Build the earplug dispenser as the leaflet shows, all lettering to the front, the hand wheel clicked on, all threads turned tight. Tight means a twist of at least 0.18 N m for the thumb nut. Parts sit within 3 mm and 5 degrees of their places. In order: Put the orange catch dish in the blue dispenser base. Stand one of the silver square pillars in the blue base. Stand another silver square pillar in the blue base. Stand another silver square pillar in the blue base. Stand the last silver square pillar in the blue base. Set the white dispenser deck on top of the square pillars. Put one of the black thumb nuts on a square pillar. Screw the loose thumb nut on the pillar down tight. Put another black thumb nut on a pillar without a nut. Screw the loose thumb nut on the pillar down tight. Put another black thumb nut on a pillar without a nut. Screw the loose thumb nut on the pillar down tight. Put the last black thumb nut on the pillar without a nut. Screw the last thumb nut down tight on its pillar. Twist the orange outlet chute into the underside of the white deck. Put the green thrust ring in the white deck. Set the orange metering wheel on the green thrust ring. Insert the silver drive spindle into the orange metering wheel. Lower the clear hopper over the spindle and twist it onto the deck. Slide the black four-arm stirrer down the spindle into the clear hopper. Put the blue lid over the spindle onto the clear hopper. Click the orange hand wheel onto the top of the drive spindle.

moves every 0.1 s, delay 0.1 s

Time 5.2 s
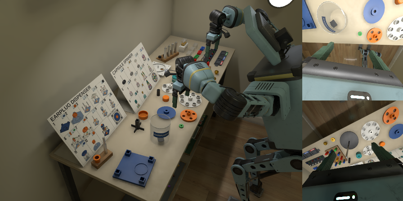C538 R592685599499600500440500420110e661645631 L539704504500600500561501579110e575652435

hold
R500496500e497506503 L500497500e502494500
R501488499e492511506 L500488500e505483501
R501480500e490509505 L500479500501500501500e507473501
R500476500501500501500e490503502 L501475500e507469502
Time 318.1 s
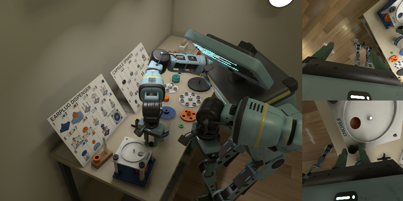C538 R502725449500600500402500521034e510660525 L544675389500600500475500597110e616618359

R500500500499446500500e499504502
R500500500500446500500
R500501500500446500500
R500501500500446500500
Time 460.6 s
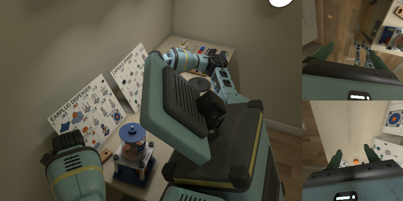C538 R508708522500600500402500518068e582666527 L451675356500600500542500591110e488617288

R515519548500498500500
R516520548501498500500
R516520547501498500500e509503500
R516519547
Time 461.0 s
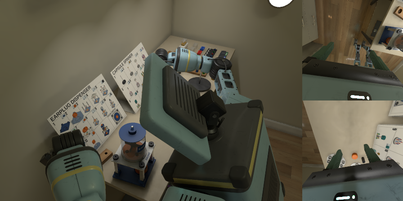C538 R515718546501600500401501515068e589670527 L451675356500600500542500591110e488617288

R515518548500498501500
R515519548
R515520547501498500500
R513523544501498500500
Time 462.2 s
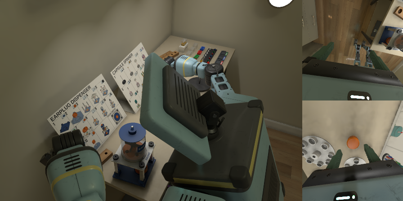C538 R525747578500600500401500511068e582679528 L451675356500600500542500591110e488617288

hold
R498506497
R497514494e497500501
R498520495
R499521498
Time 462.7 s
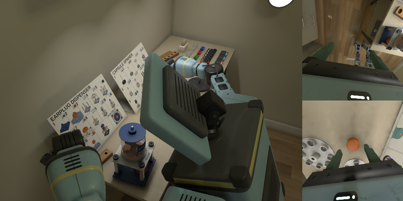C538 R524750576500600500401500511068e582679528 L451675356500600500542500591110e488617288

R500520500
R500516500
R500509500
hold
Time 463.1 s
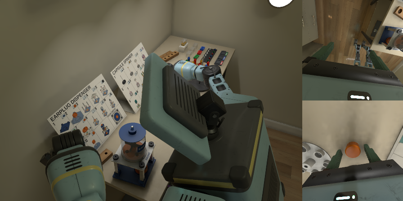C538 R524758576500600500401500511068e580682527 L451675356500600500542500591110e488617288

hold
R500500500500500500465
hold
hold
hold
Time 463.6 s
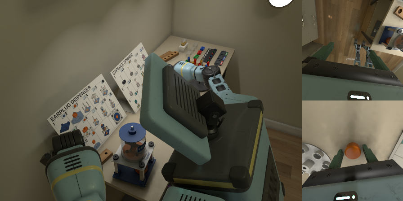C538 R524759576500600500401500511045e580682527 L451675356500600500542500591110e488617288

hold
hold
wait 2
R500489500
R500476500
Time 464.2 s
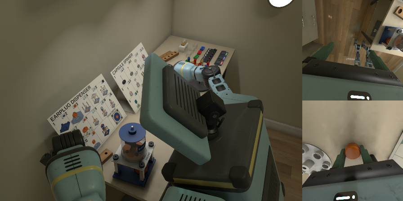C538 R524759576500600500401500511043e580682527 L451675356500600500542500591110e488617288

R499461496
R497453491
R494452482
R490457472
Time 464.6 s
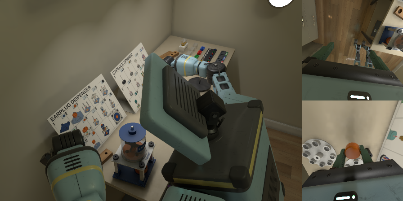C538 R523739572500600501401500511043e586676528 L451675356500600500542500591110e488617288

R487465462
R485472456
R485477453499501500500
R484479452e501492500
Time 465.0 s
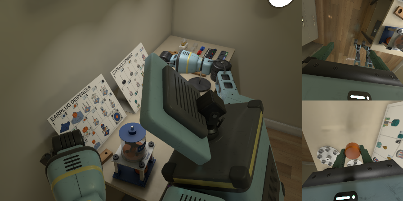C538 R518727556500600501401500511043e589673528 L451675356500600500542500591110e488617288

R484480452
R484479451
R484479451
R483479451
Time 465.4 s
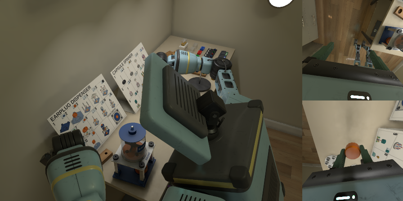C538 R511717533500600501401500512043e587670527 L451675356500600500542500591110e488617288

R484479451
R484479452e480488499
R484479452499501500500e477486498 Le500498500
R484479452e473486496
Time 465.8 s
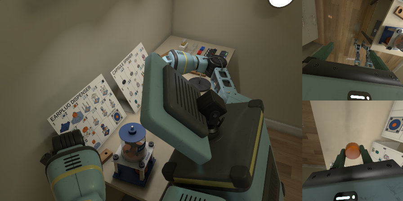C538 R504707512499600500401499512043e579665527 L451675356500600500542500591110e488616288

R485481452e471486495
R484478452
R484478452
R484480452500500500500
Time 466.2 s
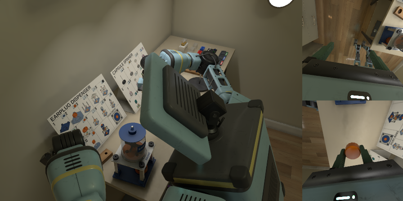C538 R499700493500600500401500513043e569660525 L451675356500600500542500591110e488617288

R484478452
R484478452e465480483
R484479452500501500500e466478480
R484479452e466481478
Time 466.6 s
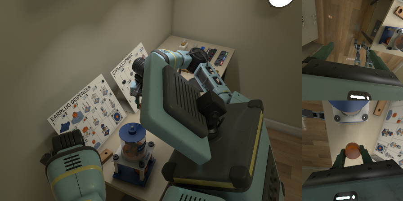C538 R492690473500600500401500513043e554653519 L451675356500600500542500591110e488617288

R484479452e466482475
R484481452e468481472
R485483454e471482471
R487487457
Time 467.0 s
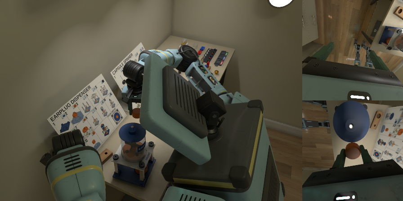C538 R486682452500600501401500514043e539644508 L451676356500600500542500591110e488617288

R490490467
R493495480
R496498491
hold
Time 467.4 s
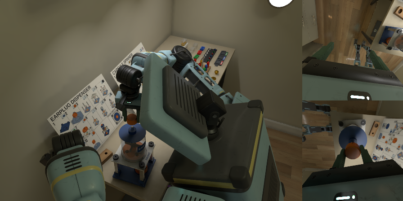C538 R482678439500600500401500514043e530640497 L451675356500600500542500591110e488617288

hold
hold
R501507500
R501513500499501500500
R500515501
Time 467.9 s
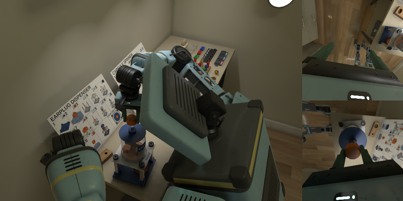C538 R482680439500600500401500514043e530641498 L451675356500600500542500591110e488617288

R500512501500500500500
R500507500
hold
hold
